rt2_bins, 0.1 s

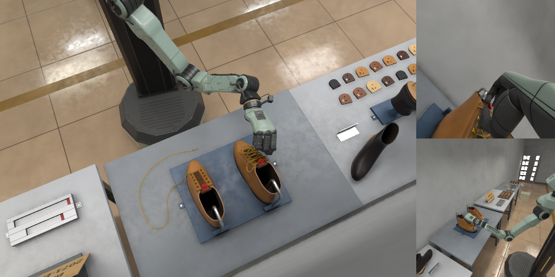R 749 370 182, 71 -19 -68, 71 17 68, 0, tips 22 42 129, 24 71 131, 8 52 90, -14 48 80. Camera 1082 100 1236, -38 8 -92, 23 97 -2

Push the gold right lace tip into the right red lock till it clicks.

0 129 130 127 122 129 124 253 128 128 128 128 128 128 128 128 128 128 128 128
